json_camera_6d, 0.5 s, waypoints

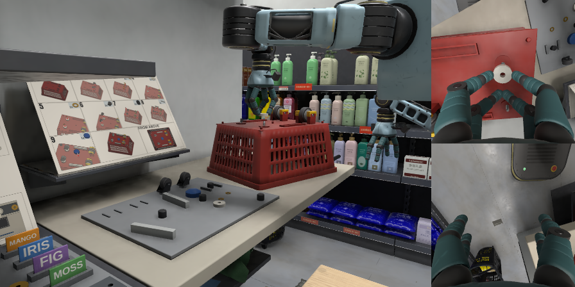R 651 48 1240, 0 99 17, -85 9 -51, 112, tips 19 -66 131, 19 66 131, -19 66 131, -19 -66 131. L 149 -110 1071, -1 99 16, -88 7 -48, 28, tips 19 21 131, 19 -23 131, -19 -7 131, -19 5 130. Base. Camera 303, 0 -99 -17
{"right": {"position": [0.651, 0.048, 1.240], "rotation": [0.522, 0.139, -0.841, -0.853, 0.090, -0.514], "gripper": 0.112, "thumb": [0.019, -0.066, 0.131], "index": [0.019, 0.066, 0.131], "middle": [-0.019, 0.066, 0.131], "ring": [-0.019, -0.066, 0.131]}, "left": {"position": [0.149, -0.110, 1.071], "rotation": [0.483, 0.146, -0.863, -0.876, 0.070, -0.478], "gripper": 0.028, "thumb": [0.019, 0.021, 0.131], "index": [0.019, -0.023, 0.131], "middle": [-0.019, -0.007, 0.131], "ring": [-0.019, 0.005, 0.130]}, "base": [0.000, 0.000, 0.000]}

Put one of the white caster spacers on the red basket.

{"right": {"position": [0.650, 0.047, 1.240], "rotation": [0.522, 0.140, -0.841, -0.853, 0.091, -0.515], "gripper": 0.112, "thumb": [0.019, -0.066, 0.131], "index": [0.019, 0.066, 0.131], "middle": [-0.019, 0.066, 0.131], "ring": [-0.019, -0.066, 0.131]}, "left": {"position": [0.151, -0.083, 1.070], "rotation": [0.483, 0.142, -0.864, -0.876, 0.076, -0.476], "gripper": 0.013, "thumb": [0.019, 0.017, 0.130], "index": [0.019, -0.015, 0.129], "middle": [-0.019, -0.002, 0.128], "ring": [-0.019, 0.002, 0.128]}, "base": [-0.001, 0.000, 0.000]}
